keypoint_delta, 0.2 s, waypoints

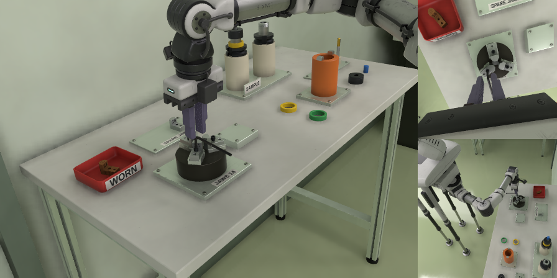R -56 380 740, -6 99 9, 69 -2 72, 18. Base. Camera 503, -4 48 88, 100 8 0

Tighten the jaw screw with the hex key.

R502513497497499508496498508 B500500500
